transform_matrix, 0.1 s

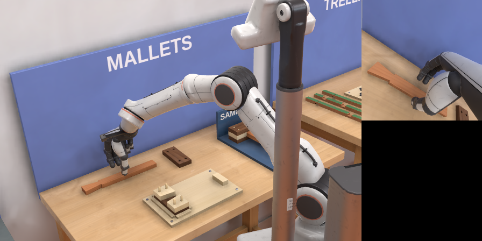R 660 465 52, 0 -1 -100, 94 33 -1, 51, tips 22 30 177, 34 102 178, 9 103 178, -14 57 94, -30 56 85. Base. Camera -842 554 973, 87 -19 -45, -24 -97 -6
matrix: -0.331 0.944 -0.004 0.660 0.944 0.331 -0.007 0.465 -0.006 -0.006 -1.000 0.052; gripper: 0.051; thumb: 0.022 0.030 0.177; index: 0.034 0.102 0.178; middle: 0.009 0.103 0.178; ring: -0.014 0.057 0.094; little: -0.030 0.056 0.085
base: 0.000 0.000 0.000

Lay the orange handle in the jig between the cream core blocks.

matrix: -0.331 0.944 -0.004 0.660 0.944 0.331 -0.008 0.464 -0.006 -0.006 -1.000 0.040
